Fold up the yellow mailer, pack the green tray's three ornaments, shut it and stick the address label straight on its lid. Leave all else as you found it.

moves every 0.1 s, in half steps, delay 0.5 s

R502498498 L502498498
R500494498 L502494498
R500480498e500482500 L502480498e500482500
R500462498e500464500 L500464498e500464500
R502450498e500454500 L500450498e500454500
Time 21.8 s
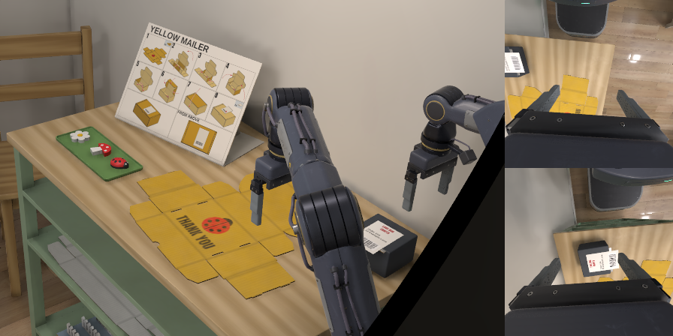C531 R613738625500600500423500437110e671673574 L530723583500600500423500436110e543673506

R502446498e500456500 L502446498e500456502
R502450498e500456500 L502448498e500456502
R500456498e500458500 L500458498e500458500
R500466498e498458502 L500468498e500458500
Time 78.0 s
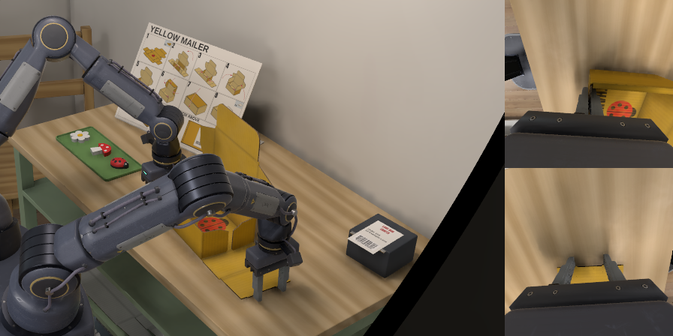C531 R530789600502600500417502445055e491686546 L467780665500600500584500554002e403677675

R493494505532502520500
R493492507535500522500
R493492507533500522500
R493492507533500522500
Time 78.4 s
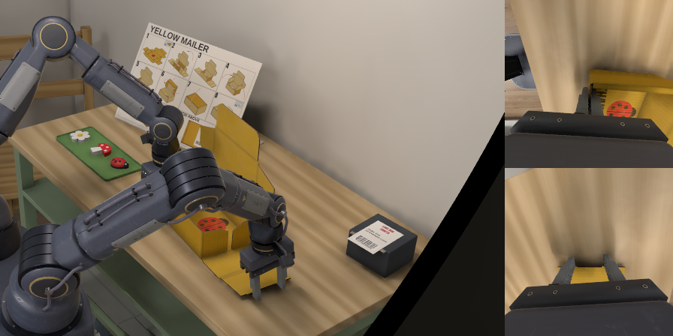C531 R530787600512599507416513448054e488682544 L467780665500600500584499554002e403677675

R488492512531496523500
R483488520528494519500
R474472532531500510500
R461456540532510498500
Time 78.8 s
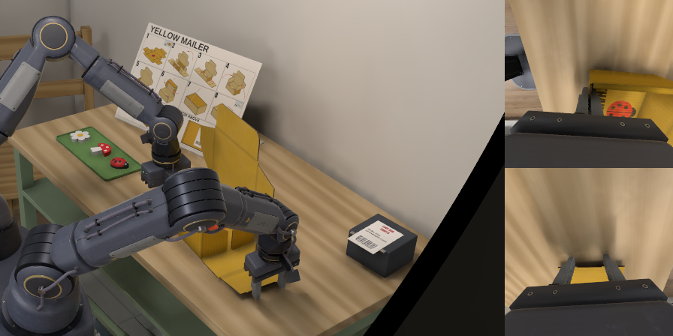C531 R530787600499596527413512451054e490687533 L467780666500600500584499554002e403677675

R439450544522514490500
R421452544513514485500
R422458538503510483500
R436458527497506484500 L499506496
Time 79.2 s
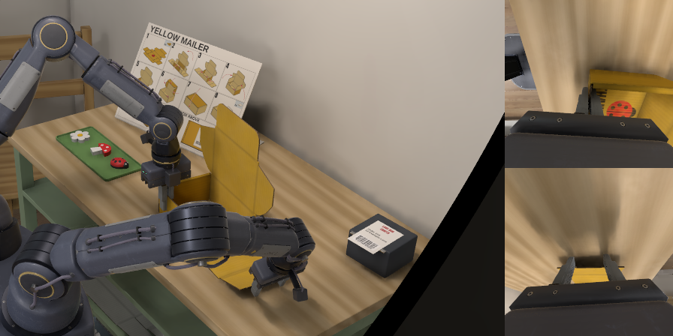C531 R528785602484587546413510452054e492696524 L467780666500600500584499554002e402677675

R440458526493504485500
R444462525493504485500
R454468535493504487500
R464476544496504489500
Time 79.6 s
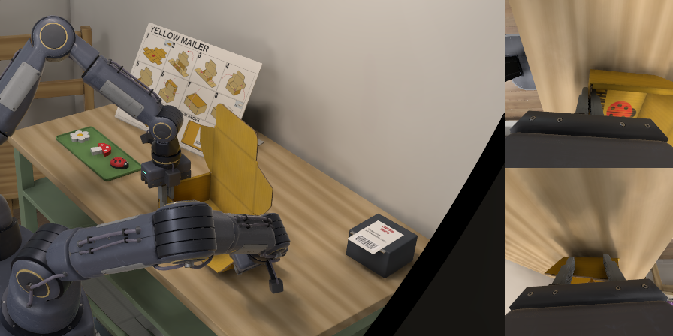C531 R517776611493579561410522461055e485689518 L467780665500600500585499553003e403677675

R469478549498504488500
R470480547498504488500
R481486528
R492494510
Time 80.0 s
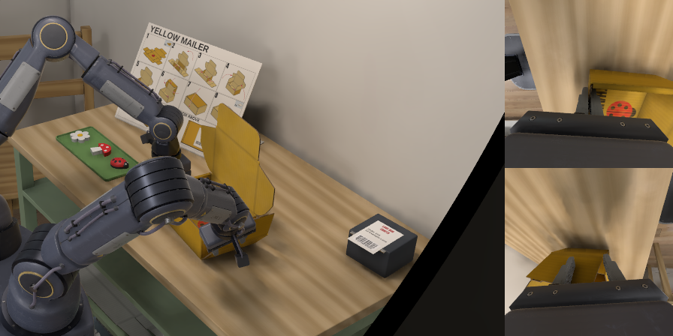C531 R505768616505581558412531464055e474674525 L467780665501600501584499554002e403677675

hold
hold
hold
hold
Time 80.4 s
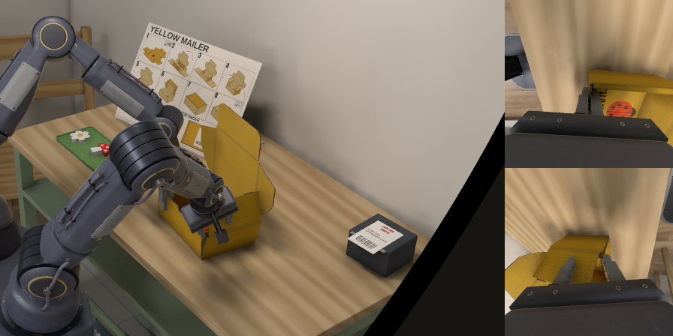C531 R498763626514582555414537466055e468666536 L467780665501600501584499554002e403677675

R498500500
R498502498
hold
hold
hold
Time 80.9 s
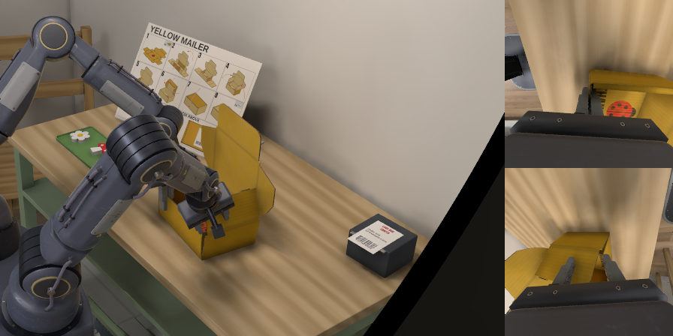C531 R497762627514582555414538466055e467665538 L467780665501600501584499554002e403677675

R482498524498502492500e494490530
R464498548495504487500e481480561
R461506550495504487500e474476578
R478524533497504486500e470480587
R485530527496502491500e477488580
